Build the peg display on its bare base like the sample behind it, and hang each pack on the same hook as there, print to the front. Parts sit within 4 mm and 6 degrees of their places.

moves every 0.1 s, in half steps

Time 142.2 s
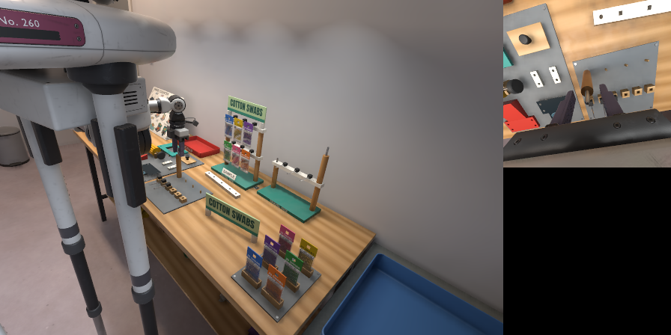C527 R431632513500600500571500430046e355579463

R500552500e500528497
R500536500
R500520500
hold
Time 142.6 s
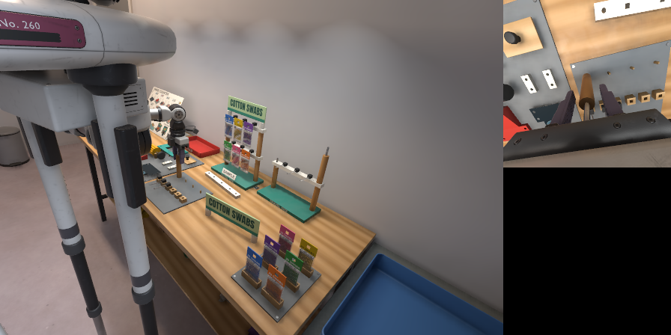C527 R431640513500600500571500430046e355583462

hold
hold
R500500500500500500460
R500500500500500500460
R500500500500500500460
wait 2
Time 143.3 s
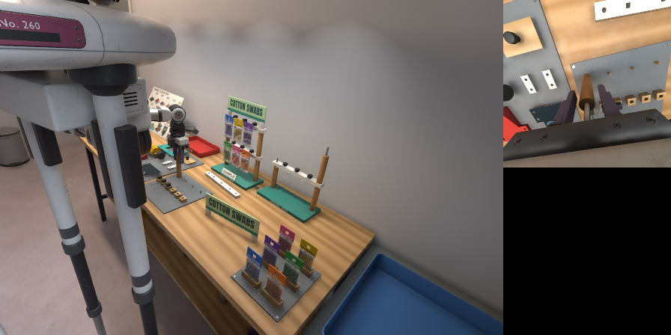C527 R431640513500600500571500430033e355583462

R500500500500500500467
hold
hold
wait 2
R500476500
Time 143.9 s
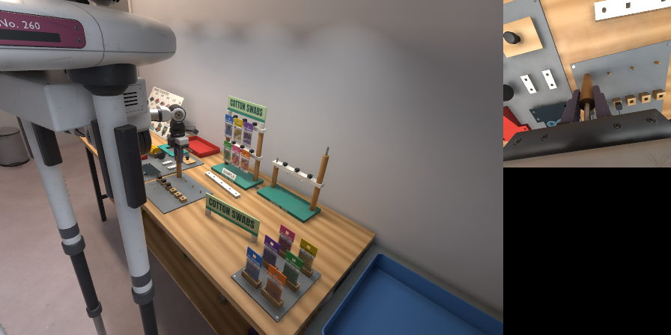C527 R431640513500600500571500430023e355583462

R506454498
R538444487
R572448477
R595454468
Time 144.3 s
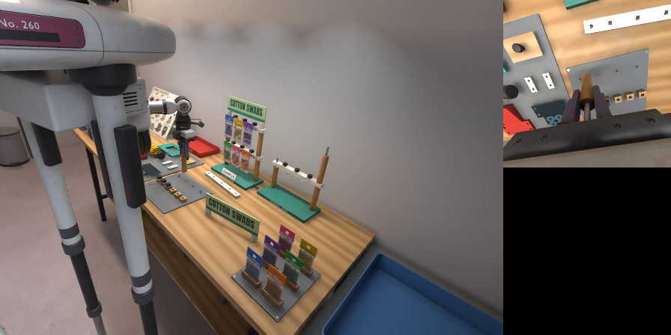C527 R440629510500600500571500430023e359578466

R601456466e561480560
R601456466500502500500e566480561
R602458467e574480560
R604460469
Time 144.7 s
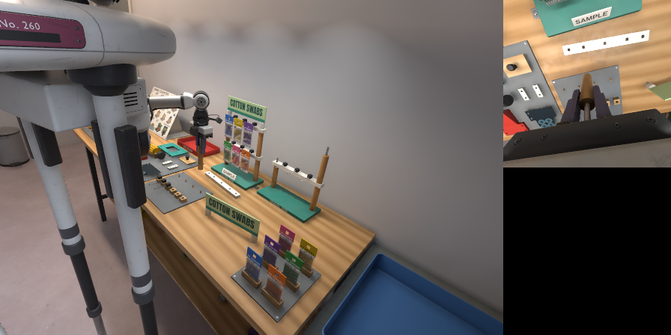C527 R461620503500600500570500429023e372573479

R604458469
R604460469
R602458470
R603458472
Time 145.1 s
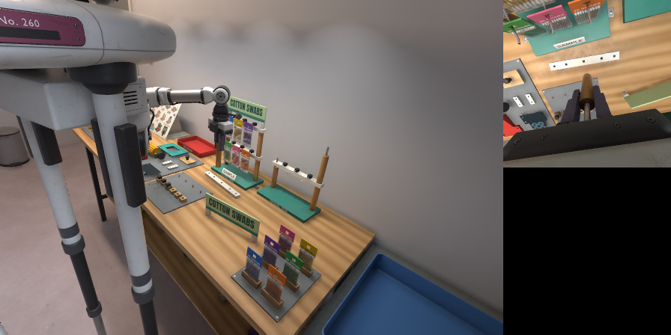C527 R483612497500600500571500429023e390567489

R604458473500500500500
R606460475
R605460478
R606460480
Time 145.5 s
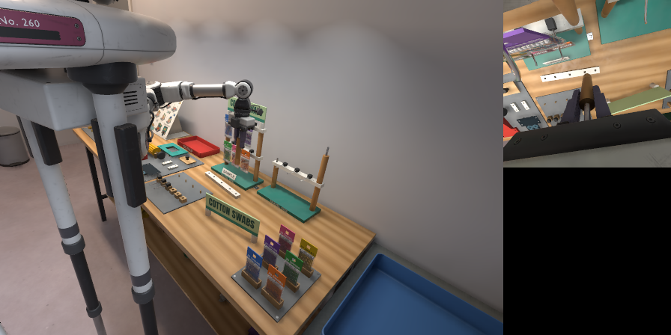C527 R504603492500600500570500429023e412561494

R606460482500502500500
R608464488
R610466494
R611470506
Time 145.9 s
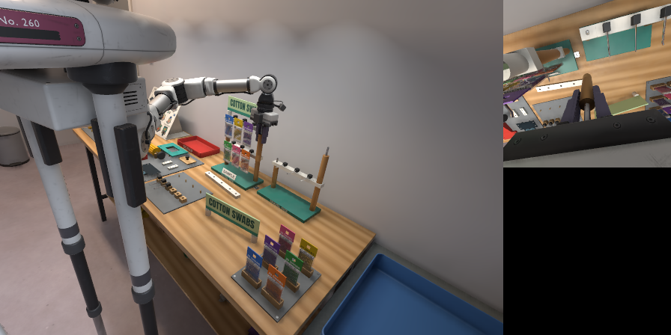C527 R527596490499600500570500428023e435555494

R607474518
R595490539
R580502556
R554512560
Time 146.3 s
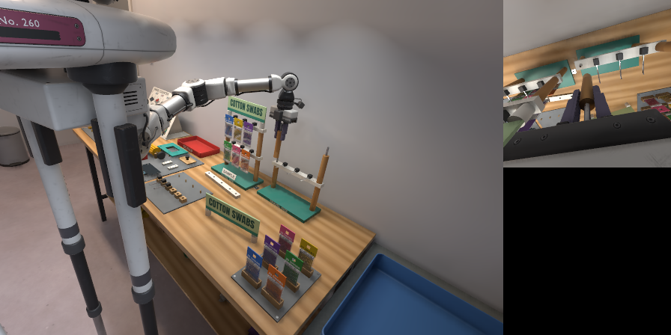C527 R544593496500600500570500428023e455553489

R529516550
R511512532
R501504514500500500500
R498500504
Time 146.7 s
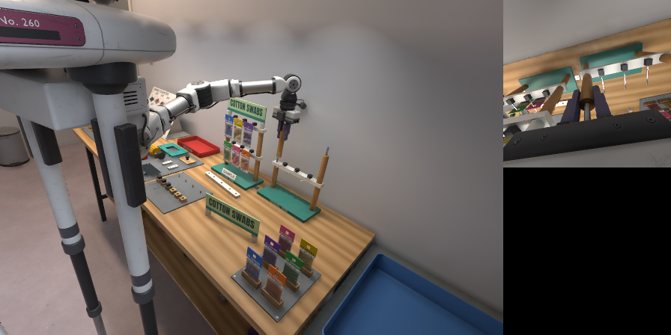C527 R548595503500600500570500428023e460555487

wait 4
R498502501
R496502501502500499500
R494504502
R496506501500502497500
